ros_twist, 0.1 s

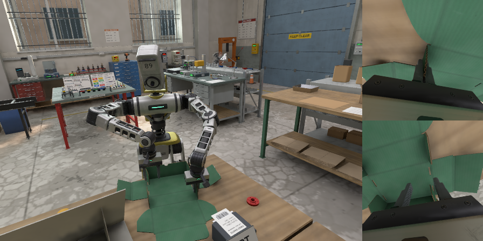R 460 -81 917, -2 0 -100, 2 -100 0, 55. L 526 125 848, -26 -1 -97, 2 -100 0, 2. Base. Camera 1390 -75 1541, -93 16 -34, 19 98 -5

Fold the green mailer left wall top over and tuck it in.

right_twist: {linear: {x: 0.157, y: -0.083, z: 0.044}, angular: {x: -0.02, y: 0.57, z: -0.01}}
right_gripper: {position: 0.055}
left_twist: {linear: {x: 0.000, y: 0.000, z: 0.000}, angular: {x: 0.00, y: 0.00, z: 0.00}}
left_gripper: {position: 0.000}
cmd_vel: {linear: {x: 0.000, y: 0.000}, angular: {z: 0.00}}
